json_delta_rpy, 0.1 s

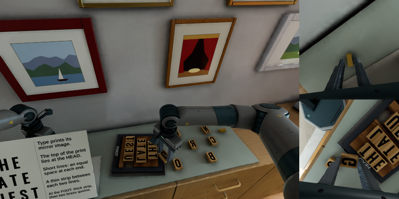R 509 -166 91, 0 -1 -100, 90 45 0, 49. L 677 395 60, 3 -1 -100, -44 -90 0, 27. Base. Camera 165 -17 718, 77 -16 -62, -20 -98 0

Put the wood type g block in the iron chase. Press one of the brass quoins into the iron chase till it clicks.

{"right": {"position": {"x": 1.7, "y": 20.2, "z": -0.3}, "rotation": {"roll": -0.1, "pitch": 0.0, "yaw": 5.9}, "grip": 0.32}, "left": {"position": {"x": 0.2, "y": 0.3, "z": -0.2}}}
